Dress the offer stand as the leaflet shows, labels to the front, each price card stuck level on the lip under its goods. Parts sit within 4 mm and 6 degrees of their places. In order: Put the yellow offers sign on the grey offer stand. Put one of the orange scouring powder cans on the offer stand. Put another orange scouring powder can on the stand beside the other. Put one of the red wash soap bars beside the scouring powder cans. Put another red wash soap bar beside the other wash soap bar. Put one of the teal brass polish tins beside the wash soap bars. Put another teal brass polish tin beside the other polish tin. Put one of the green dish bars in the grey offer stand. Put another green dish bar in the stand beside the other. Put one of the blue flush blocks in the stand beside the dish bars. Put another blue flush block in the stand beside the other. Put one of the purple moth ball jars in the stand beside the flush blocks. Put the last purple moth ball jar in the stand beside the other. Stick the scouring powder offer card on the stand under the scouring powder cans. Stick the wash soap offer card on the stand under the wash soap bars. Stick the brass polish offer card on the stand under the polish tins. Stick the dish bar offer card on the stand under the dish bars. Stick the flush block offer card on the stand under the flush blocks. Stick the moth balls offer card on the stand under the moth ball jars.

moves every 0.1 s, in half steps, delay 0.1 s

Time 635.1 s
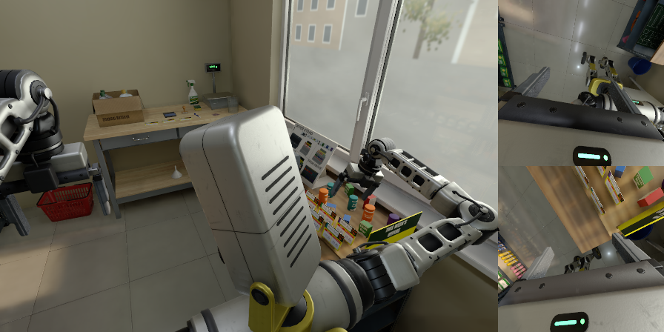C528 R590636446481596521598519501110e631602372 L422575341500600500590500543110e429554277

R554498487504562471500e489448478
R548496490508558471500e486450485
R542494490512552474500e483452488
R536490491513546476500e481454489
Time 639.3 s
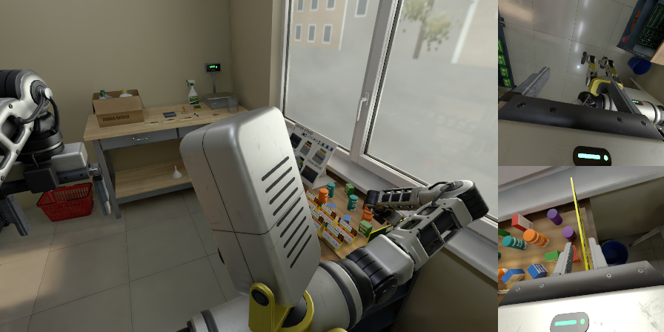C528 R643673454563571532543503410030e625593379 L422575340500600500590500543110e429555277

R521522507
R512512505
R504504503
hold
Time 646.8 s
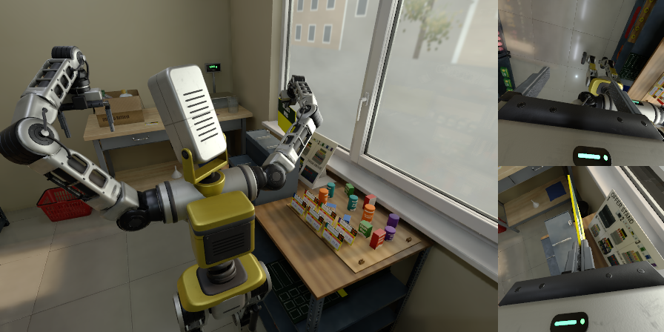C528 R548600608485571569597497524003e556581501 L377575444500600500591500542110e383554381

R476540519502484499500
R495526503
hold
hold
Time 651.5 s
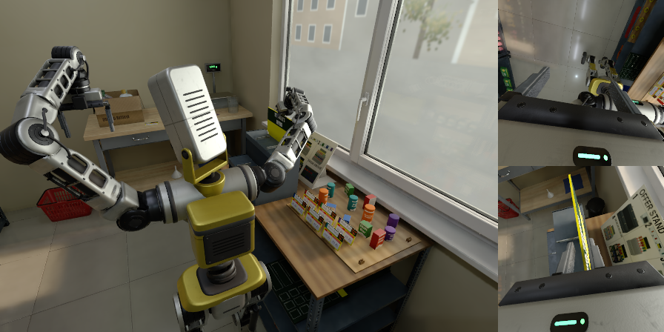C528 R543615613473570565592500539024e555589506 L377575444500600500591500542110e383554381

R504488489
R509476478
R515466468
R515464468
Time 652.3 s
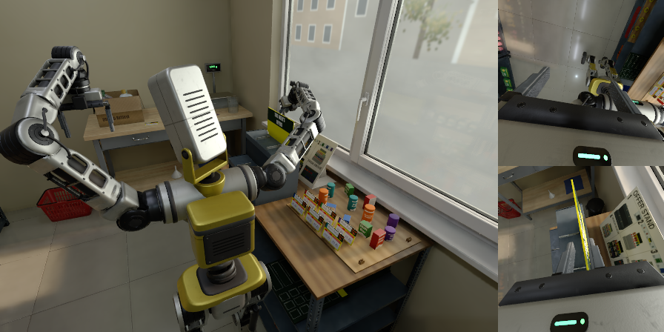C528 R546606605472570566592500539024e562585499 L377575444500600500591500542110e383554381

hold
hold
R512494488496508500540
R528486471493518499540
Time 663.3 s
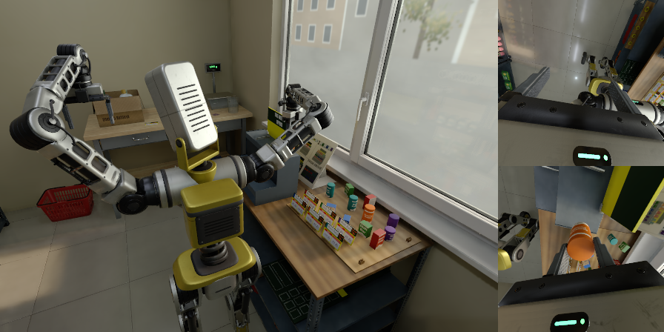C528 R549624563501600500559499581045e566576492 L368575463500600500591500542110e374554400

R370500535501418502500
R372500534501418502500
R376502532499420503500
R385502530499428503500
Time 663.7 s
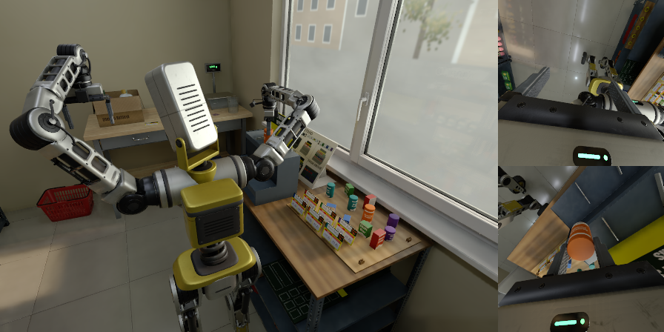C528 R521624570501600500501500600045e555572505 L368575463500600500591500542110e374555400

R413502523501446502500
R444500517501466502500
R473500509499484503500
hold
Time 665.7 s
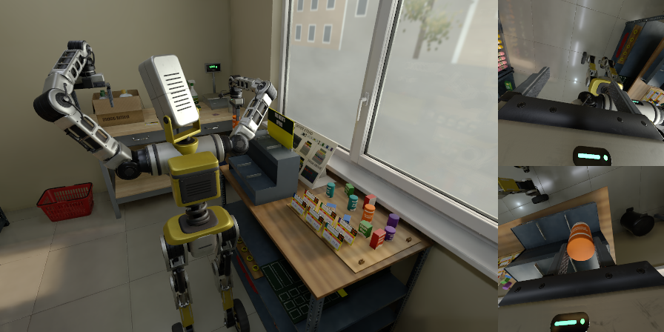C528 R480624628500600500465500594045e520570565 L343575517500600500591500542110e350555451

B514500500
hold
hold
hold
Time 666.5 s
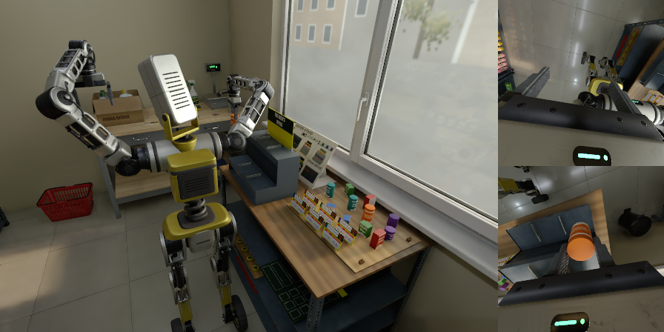C528 R478624633500600500465500594045e517570572 L341575521500600500591500542110e347555458

R518498509
R541500520
R574500537
R600500549
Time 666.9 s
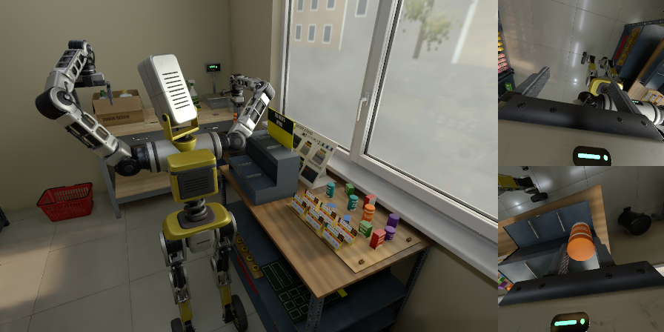C528 R484624636500600500465500593045e518571572 L341575521500600500591500542110e347555458

R612502554
R606506552
R570520534
R535530516
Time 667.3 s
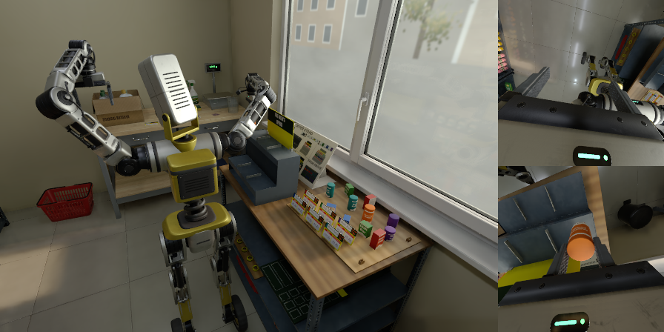C528 R506625647499600500465500594045e520577576 L341575521500600500591500542110e347555458

R512520505
hold
R498500501
hold
R498500501
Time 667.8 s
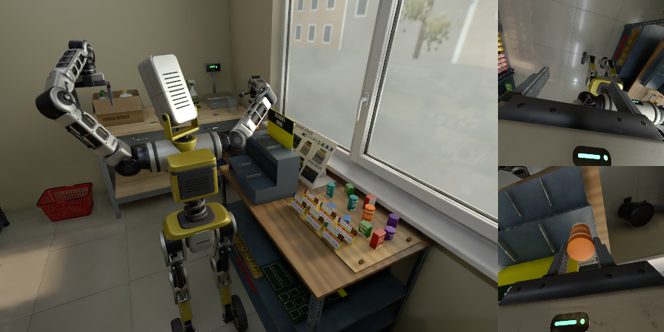C528 R509629648500600500465500594045e520580577 L341575521500600500591500542110e347555458

R500510500
R500524500501498497500
R500532500
R498530501
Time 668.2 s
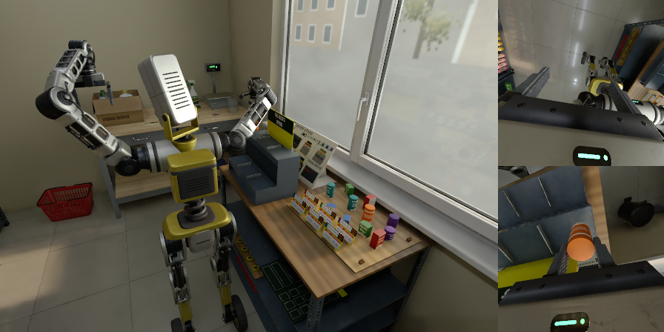C528 R509632648501600500464500593045e521580577 L341575521500600500591500542110e347555458

R500522500
R500514500
hold
hold
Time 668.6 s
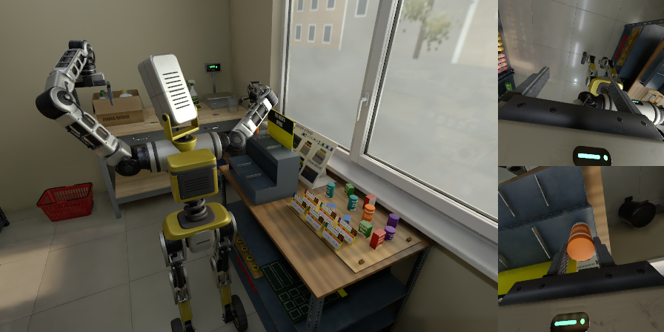C528 R508637648501600500464500593045e522582577 L341575521500600500591500542110e347555458

hold
R500502500500500500515
hold
hold
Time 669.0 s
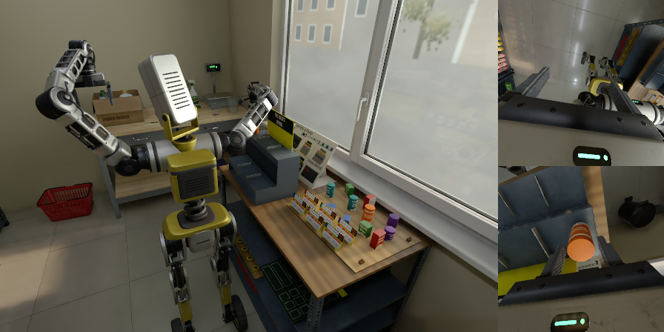C528 R508637648501600501464500593060e522582577 L341575521500600500591500542110e347555458

hold
R500494500
R500482500
R500466500
R499452498
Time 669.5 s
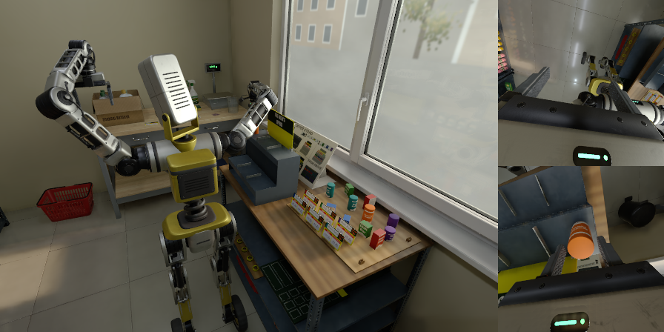C528 R509634648501600500464500593060e522581577 L341575521500600500591500542110e347555458

R499450498
R498460501
R500476500
hold
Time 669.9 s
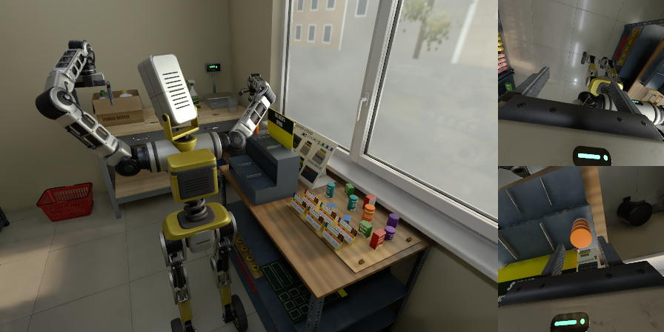C528 R508625648501600501464500593060e519579577 L341575521500600500591500542110e347555458

hold
hold
B497500500
B491500500
B482500500
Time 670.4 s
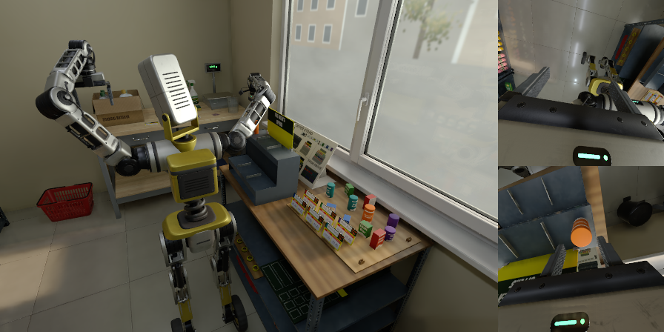C528 R508625648501600500464500593060e519578577 L341575521500600500591500542110e347555458

R501498497 B473500500
B464500500
B457500499
B450500499
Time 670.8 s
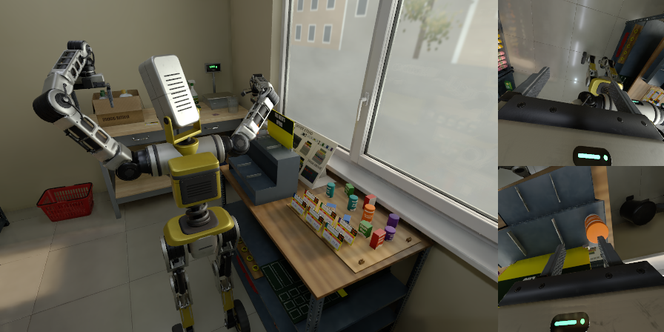C528 R513625638501600500464500593060e523578567 L346575511500600500591500542110e352555448

B443500499
B438500500
B435500500
B433500499
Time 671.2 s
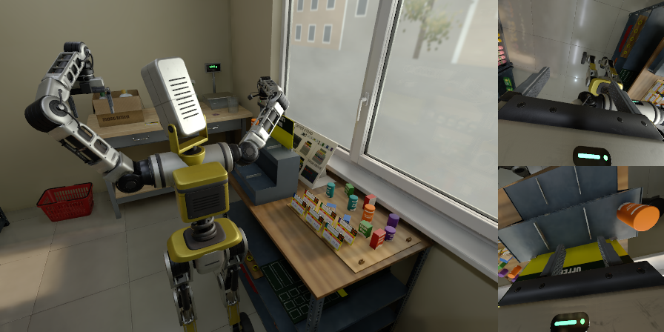C528 R523625616501600500464500593060e534578545 L356575489500600500591500541110e362555426

B431500499
B431500499
B432500499
B435500499
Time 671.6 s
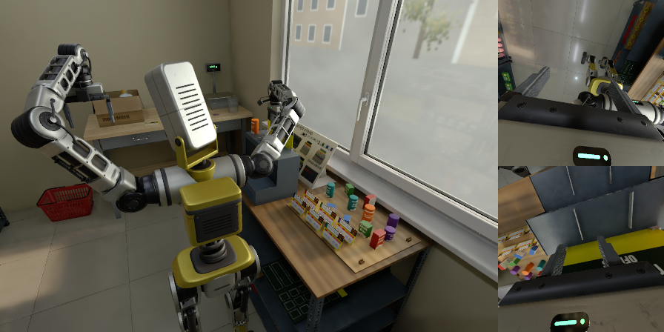C528 R536625588501600501464500593060e546578517 L369575462500600500591500541110e374555399

B438500500
B443500500
B449500500
B457500499
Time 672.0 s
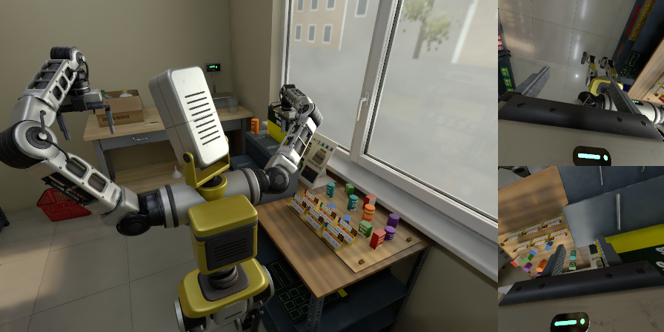C528 R548624563501600501464500593060e558578492 L380575437500600500591500541110e386555374

B464500499
B473500500
B482500500
B491500500
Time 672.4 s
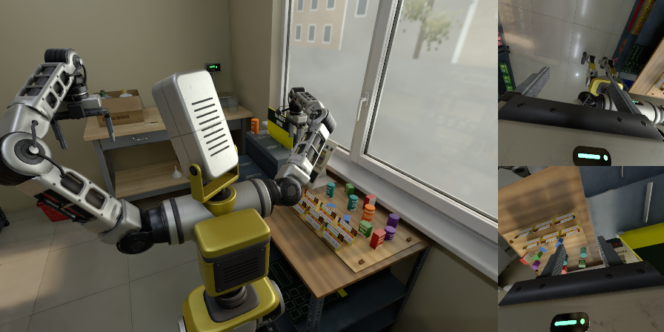C528 R555624548501600501465500594060e565578477 L387575422500600501591500541110e392555360

hold
hold
hold
hold
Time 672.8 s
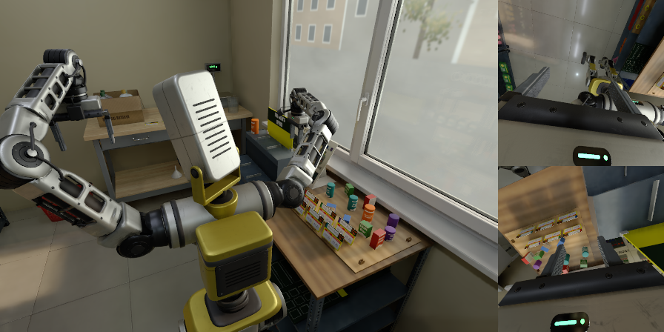C528 R556625547501600501465500594060e566578475 L388575421500600500591500541110e393555358

R504500498
R513510494
R528520489
R553534476500498500500
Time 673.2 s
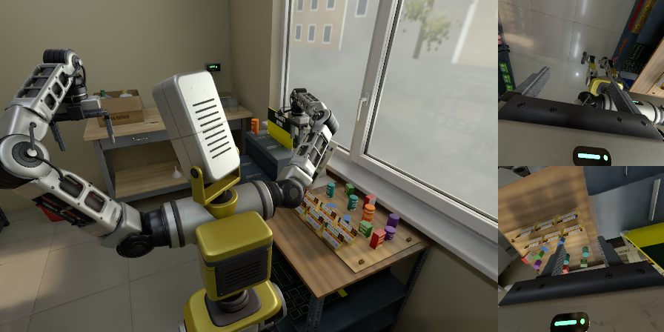C528 R557625546501600501465500593060e567578475 L387575421500600500591500541110e393555358

R574548465
R590560460500498500500
R597564457500496500500
R599566456
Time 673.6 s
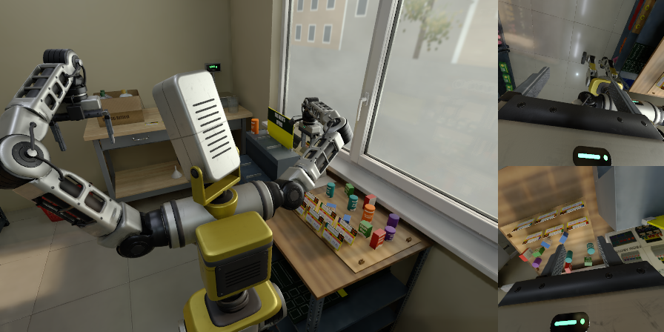C528 R572635539501600501463500593060e579584467 L388575421500600500591500541110e393555358

R597566457498498501500
R587560459498498501500
R578554464499496498500e531540464
R578552464e519508466
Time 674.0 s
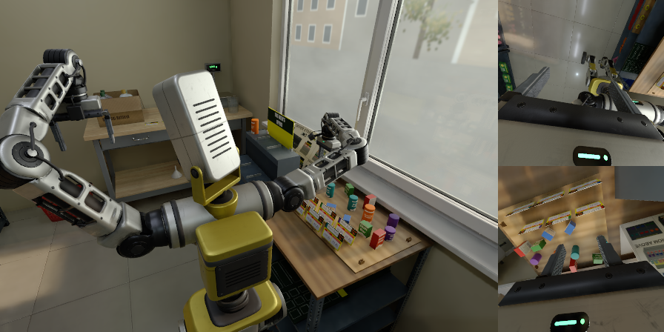C528 R592649530500600501461499592060e593599458 L388575421500600500591500541110e393555358

R587554459499498498500e514496469
R594560456e512500474
R599566456498498501500e507504483
R599566456
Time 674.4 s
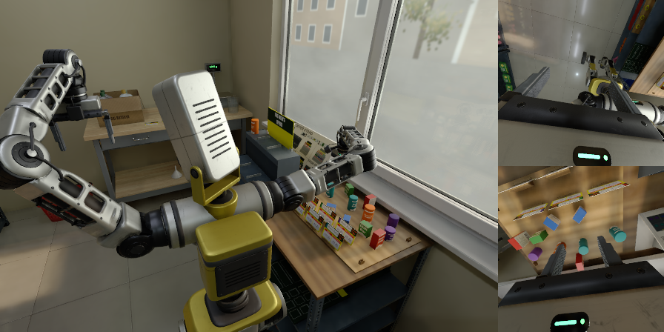C528 R610662522500600501459499591060e596601451 L387575421500600500591500541110e393555358

R598566454499498498500
R596564455499496498500
R590560460
R575550467500498500500
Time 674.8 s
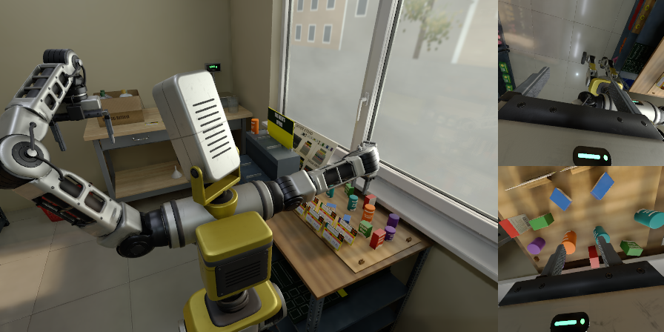C528 R632676512500600500457500590060e597605451 L388575421500600500591500541110e393555358

R553536476
R532522484
hold
R504502498
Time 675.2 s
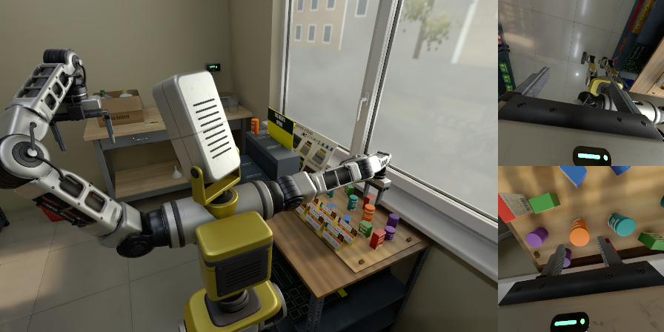C528 R644684507499600500456499590060e596614455 L388575421500600500591500541110e393555358

R500500500
hold
R500506500
R500518500
R500534500
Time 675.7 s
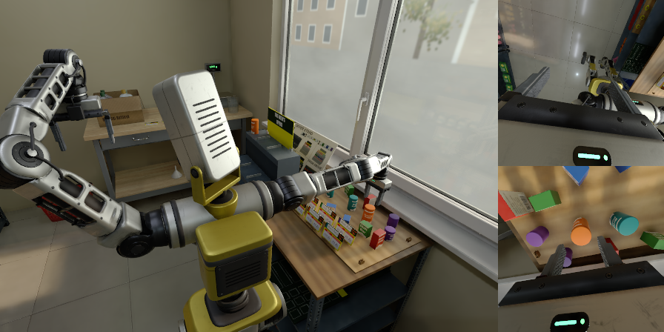C528 R645685507500600500456500590060e596614455 L388575421500600500591500541110e393555358

R501548502
R501552502
R500544500
R502530499
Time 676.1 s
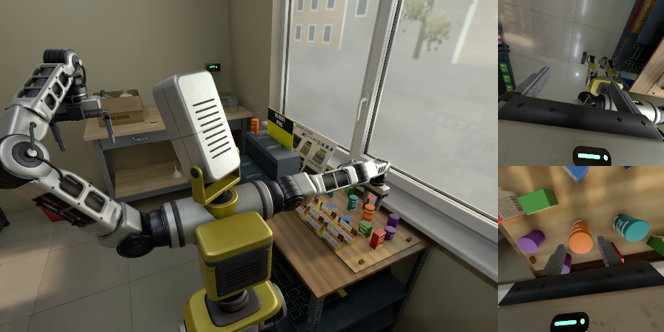C528 R645694507500600500456500590060e595621458 L388575421500600500591500541110e393555358

R502514499
hold
hold
R500500500499500498474
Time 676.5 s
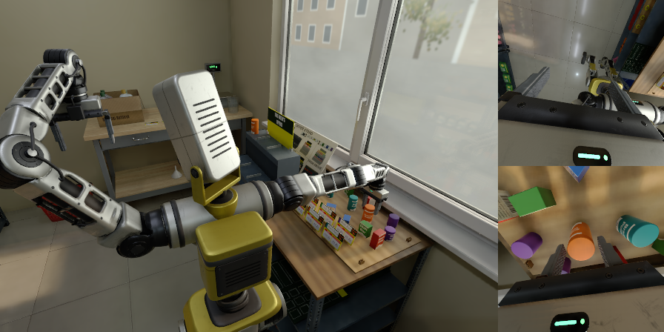C528 R645698507500600500456500590060e594624459 L388575421500600500591500541110e393555358

hold
hold
hold
R500498500
R500484500
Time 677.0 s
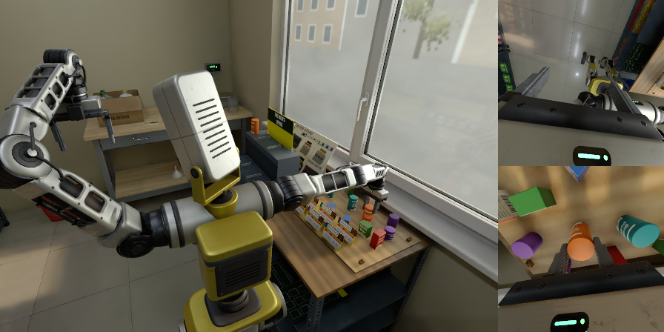C528 R645698507500600500456501590045e594623459 L388575421500600500591500541110e393555358

R496464502
R479442503501506502500
R457422508501514502500
R435410512500520500500e509408455
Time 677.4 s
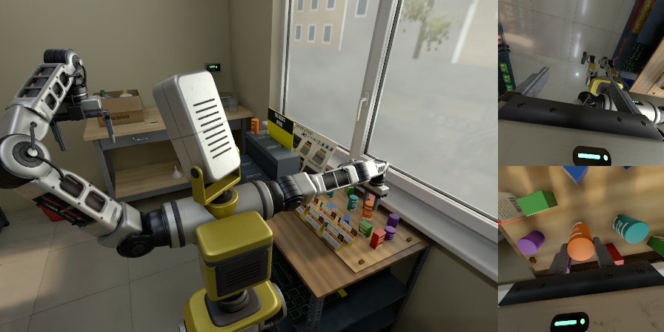C528 R643692507500600500458500591045e596616456 L388575421500600500591500541110e393555358

R417404517500526500500e503416456
R407402519501528502500
R406402517501528502500
R407404519501530502500
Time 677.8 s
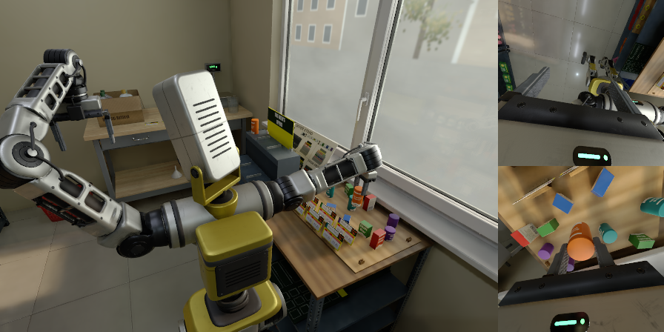C528 R626671510501600500475500597045e597598447 L388575421500600500591500541110e393554358

R407404519500530500500
R407402519500530500500
R407402519501528502500
R407402519501528502500
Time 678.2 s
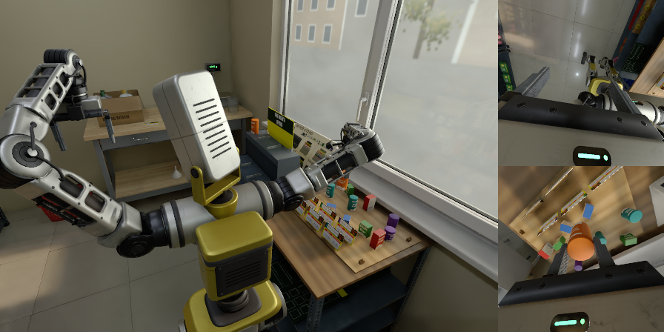C528 R606651514501600500497500600045e593585444 L388575421500600500591500541110e393554358

R407402519501530502500
R407402519501530502500
R408404521500528500500
R411408519500528500500e442444522
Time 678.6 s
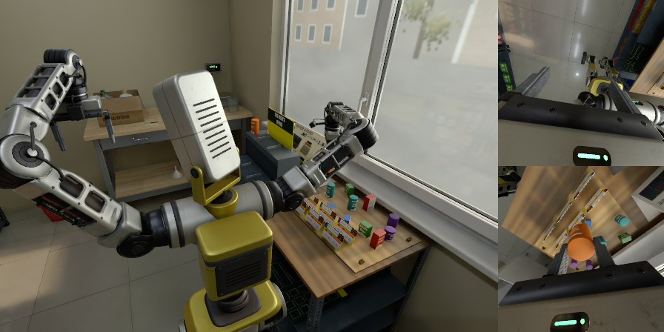C528 R586630518501600500519500598045e586575446 L388575421500600500591500541110e393554358

R417414517501526502500
R436432514501520502500
R458454510501512502500e480490514
R479478503501506502500e497502508
